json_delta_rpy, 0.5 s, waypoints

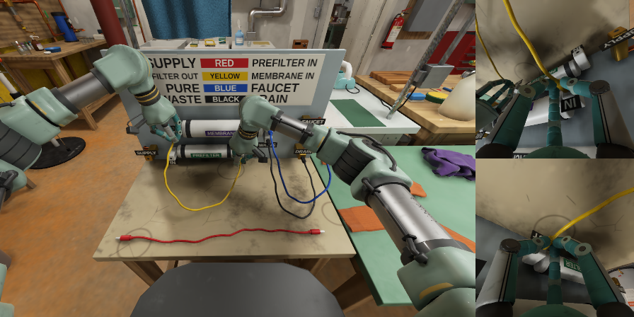R 601 -1 81, 22 18 -96, -19 97 14, 1, tips 0 -16 142, 5 2 146, -4 2 146. L 598 208 186, 20 -16 -97, 8 99 -15, 3, tips 0 18 144, 5 -2 146, -4 -3 147. Base. Head 0 41. Camera 100 1 528, 75 0 -66, 0 -100 0

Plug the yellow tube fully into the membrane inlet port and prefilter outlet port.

{"right": {"position": {"x": 14.8, "y": -2.5, "z": -1.4}, "rotation": {"roll": -0.2, "pitch": -0.6, "yaw": 0.0}, "grip": 0.40, "thumb": {"thumb_x": 0.0, "thumb_y": 33.9, "thumb_z": -25.0}, "index": {"index_x": -44.3, "index_y": -24.4, "index_z": -61.9}, "middle": {"middle_x": 43.7, "middle_y": -25.2, "middle_z": -62.3}}, "left": {"position": {"x": 13.6, "y": 0.7, "z": -1.6}, "rotation": {"roll": 0.1, "pitch": -0.5, "yaw": -0.1}, "grip": 0.41, "thumb": {"thumb_x": 0.0, "thumb_y": -37.1, "thumb_z": -27.2}, "index": {"index_x": -44.7, "index_y": 24.8, "index_z": -61.2}, "middle": {"middle_x": 44.2, "middle_y": 26.6, "middle_z": -63.2}}, "base": {"forward": -0.2, "left": 0.0, "turn_left": 0.0}, "head": {"pan": 0.1, "tilt": 0.0}}
